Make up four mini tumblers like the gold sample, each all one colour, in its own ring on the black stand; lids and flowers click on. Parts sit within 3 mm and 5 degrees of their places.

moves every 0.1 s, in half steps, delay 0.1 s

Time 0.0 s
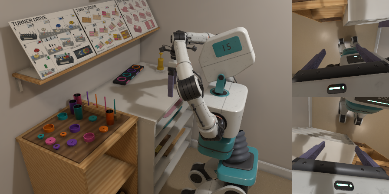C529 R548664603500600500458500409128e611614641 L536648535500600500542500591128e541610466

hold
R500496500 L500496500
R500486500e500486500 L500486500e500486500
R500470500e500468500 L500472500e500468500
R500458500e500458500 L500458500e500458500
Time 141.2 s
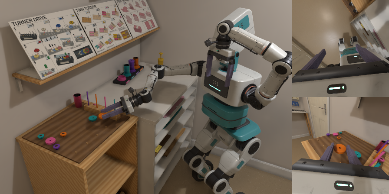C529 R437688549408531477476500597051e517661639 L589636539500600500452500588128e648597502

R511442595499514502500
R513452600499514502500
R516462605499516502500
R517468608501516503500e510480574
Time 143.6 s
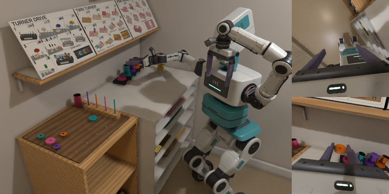C529 R467666693410521538539500592051e577669724 L589636539500600500452500588128e648597501

R527498609500514500500
R529498610500514500500e566520504
R529498610499514497500e559520502
R527498609499514497500e551514499
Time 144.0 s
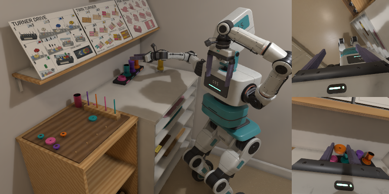C529 R473666718415522548549500587051e593673725 L589636539500600500452500588128e648597501

R527498609499514497500e545508499
R529498610497514497500e541506498
R527502609498514495500e529502497
R525504609498514495500e524500498
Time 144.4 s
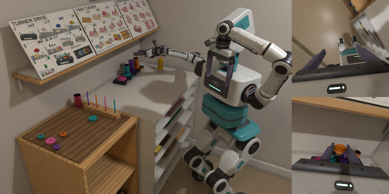C529 R479665742421525556557500582051e601674725 L589636539500600500452500588128e648597501

R521508609497514497500e515498499
R517512608495514496500e506496500
R507526596496510494500e497496501
R496536579497508497500e491500501
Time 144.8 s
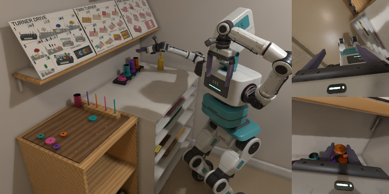C529 R483668766427530562565501576051e603673725 L589636539500600500452500588128e648597501

R482548557e485504501
R472554537e478508501
R472550524e477512500
R477538517501500498500
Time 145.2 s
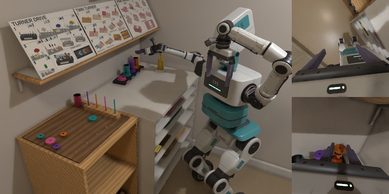C529 R479679778430531564567500574051e599675725 L589636539500600500452500588128e648597501

R486524510
R492514504
hold
hold
